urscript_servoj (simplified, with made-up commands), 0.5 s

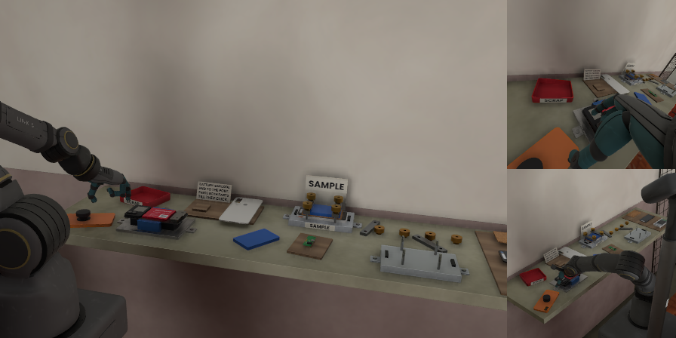R joints 80 -39 95 128 20 19 75, 475 100 73, 35 26 -90, 55 -83 -2, 45, tips 13 1 102, 13 80 105, 5 37 62. Torso joints 537. Base. Camera -526 -501 512, 93 23 -30, 24 -97 2
servoj([1.3930, -0.6845, 1.6524, 2.2266, 0.3435, 0.3319, 1.3171])
rq_move(112)
set_thumb([0.013, 0.001, 0.102])
set_index([0.013, 0.080, 0.105])
set_middle([0.005, 0.037, 0.062])
set_torso([0.537])
set_base([0.000, 0.000, 0.0000])

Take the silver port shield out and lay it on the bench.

servoj([1.6927, -0.7469, 1.6996, 2.0637, 0.3047, 0.6339, 1.3516])
rq_move(192)
set_thumb([0.013, 0.016, 0.091])
set_index([0.013, 0.063, 0.092])
set_base([0.000, 0.000, 0.0001])
